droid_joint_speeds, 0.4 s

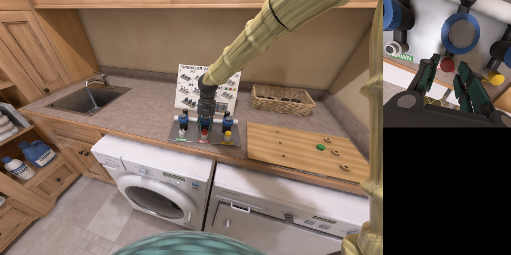R joints 143 1 26 105 -23 -44 39, 699 -7 91, -1 0 -100, -2 -100 0, 40. Torso joints 660. Base. Camera 135 8 558, 76 7 -65, 10 -100 0

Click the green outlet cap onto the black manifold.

[0.15, 0.11, 0.03, -0.02, 0.01, -0.19, -0.05, 0.60, -0.001, 0.000, 0.000, 0.000]
